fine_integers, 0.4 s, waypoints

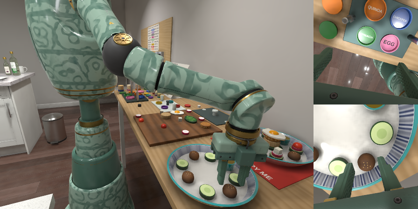R 284 -662 53, 0 0 -100, 88 -48 0, 41. L 307 353 192, 0 0 -100, 0 -100 0, 110. Base. Camera -33 -863 357, 42 85 -32, 90 -44 2
28419,-66210,5274,-27008,-16006,-32,4065,30721,35259,19173,31413,5,35,11000,0,0,0

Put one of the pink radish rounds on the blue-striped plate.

32068,-52459,6991,-27566,-14838,-46,4065,30734,35276,19162,31413,5,40,11000,-12,23,6
